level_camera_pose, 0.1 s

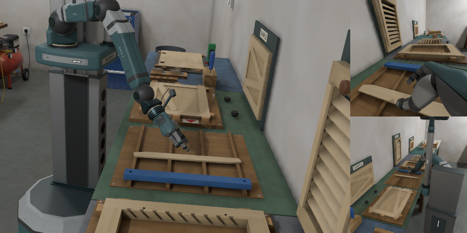R 86 590 1221, 72 69 1, 1 1 -100, 28, tips 15 18 125, 16 77 126, 6 44 74. Base. Camera 643, 3 37 93, 100 -8 0
R521647555572569501501501400028t500500500i500500500m500500500 B500500500

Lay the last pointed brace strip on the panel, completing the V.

R521650555573569501501500400028
